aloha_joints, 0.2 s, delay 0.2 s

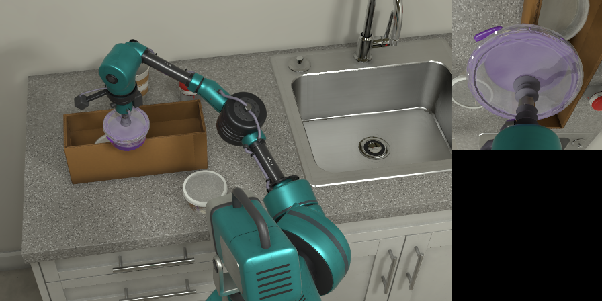R joints 140 29 -94 45 -86 106 -54, 574 -221 201, 8 -7 -99, 93 -36 10, 0. Torso joints 392. Camera -336 626 1427, 40 -55 -73, -81 -59 0
[2.436, 0.507, -1.641, 0.780, -1.499, 1.850, -0.934, 0.00, 0.392]

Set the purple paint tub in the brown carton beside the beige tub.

[2.460, 0.635, -1.672, 0.740, -1.574, 1.837, -0.970, 0.00, 0.392]
